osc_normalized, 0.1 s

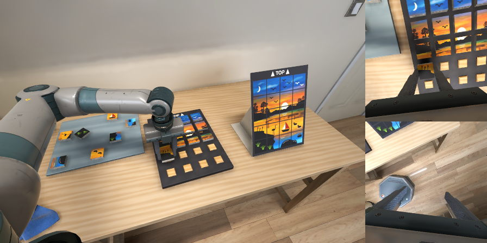R 386 -462 274, 0 0 -100, 0 -100 0, 128. L 487 198 53, 0 0 -100, 55 -83 0, 50. Base. Head 17 44. Camera 132 23 611, 69 21 -70, 29 -96 0

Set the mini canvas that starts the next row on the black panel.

[0.000, 0.000, 0.000, 0.000, 0.000, 0.000, -1.00, 0.002, -0.002, -0.024, 0.000, 0.000, 0.000, 0.32, 0.000, 0.000, 0.000, 0.000, 0.000]
